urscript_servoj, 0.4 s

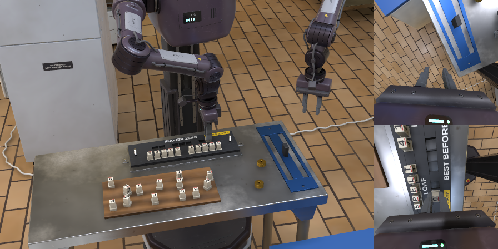R joints 80 20 -116 114 -67 -21 103, 298 -48 44, 0 0 -100, -98 17 0, 15. L joints 102 63 -124 113 -67 -4 -85, 405 296 119, 0 0 -100, -68 -73 0, 34. Torso joints 877. Base. Camera 1735 -615 1118, -79 27 -55, 35 94 -4
servoj([1.3897, 0.3406, -2.0225, 1.9904, -1.1616, -0.3628, 1.7890]) # right
rq_move(220) # right
servoj([1.7780, 1.1022, -2.1557, 1.9783, -1.1636, -0.0684, -1.4864]) # left
rq_move(176) # left
set_torso([0.877])
set_base([0.000, 0.000, 0.0000])

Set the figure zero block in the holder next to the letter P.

servoj([1.3719, 0.3378, -2.0342, 1.9715, -1.1438, -0.3774, 1.7711]) # right
rq_move(255) # right
set_base([0.000, 0.000, -0.0002])
